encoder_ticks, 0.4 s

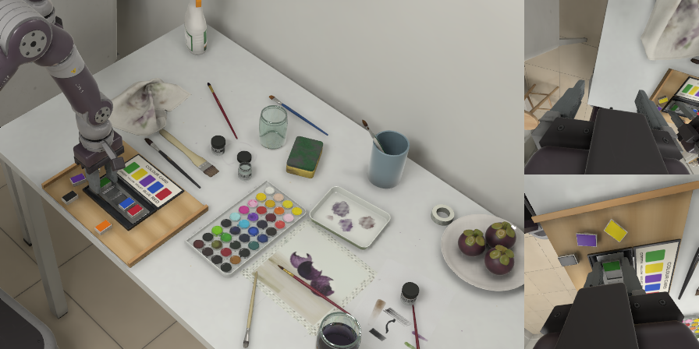R joints 8 24 22 116 0 19 -93, 377 -233 31, 0 0 -100, 100 -9 0, 36. L joints -21 24 22 79 0 55 21, 476 26 147, 0 0 -100, 0 -100 0, 94. Torso joints 596. Base. Camera -373 -1198 1385, 54 39 -74, 62 -78 4
2138,2316,2298,3368,2047,2259,994,36,1805,2324,2299,2942,2048,2675,2291,94,596,0,0,2048

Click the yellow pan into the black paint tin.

2126,2269,2271,3382,2048,2321,1056,36,1805,2325,2299,2942,2048,2674,2291,94,596,0,0,2048
